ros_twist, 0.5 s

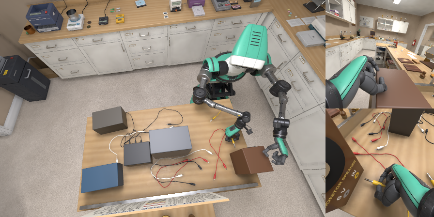R 676 -155 30, 47 27 -84, 2 -96 -30, 2, tips 18 34 107, 18 56 109, 6 45 62, -10 43 56, -22 42 51. L 833 -75 219, 45 -66 -60, -89 -32 -32, 10, tips 21 -30 106, 17 -68 108, 6 -43 74, -10 -40 66, -21 -39 59. Base. Camera 861 -628 1110, -43 0 -90, 11 99 -5

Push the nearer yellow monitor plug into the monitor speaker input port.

right_twist: {linear: {x: 0.024, y: 0.000, z: 0.002}, angular: {x: 0.00, y: 0.00, z: -0.02}}
right_gripper: {position: 0.000}
right_thumb: {thumb_x: 0.000, thumb_y: 0.000, thumb_z: 0.000}
right_index: {index_x: 0.000, index_y: 0.000, index_z: 0.000}
right_middle: {middle_x: 0.000, middle_y: 0.000, middle_z: 0.000}
right_ring: {ring_x: 0.000, ring_y: 0.000, ring_z: 0.000}
right_little: {little_x: 0.000, little_y: 0.000, little_z: 0.000}
left_twist: {linear: {x: 0.000, y: 0.000, z: 0.000}, angular: {x: 0.00, y: 0.00, z: 0.00}}
left_gripper: {position: 0.023}
left_thumb: {thumb_x: -0.005, thumb_y: 0.004, thumb_z: -0.001}
left_index: {index_x: 0.000, index_y: 0.000, index_z: 0.000}
left_middle: {middle_x: 0.000, middle_y: 0.000, middle_z: 0.000}
left_ring: {ring_x: 0.000, ring_y: 0.000, ring_z: 0.000}
left_little: {little_x: 0.000, little_y: 0.000, little_z: 0.000}
cmd_vel: {linear: {x: 0.000, y: 0.000}, angular: {z: 0.000}}
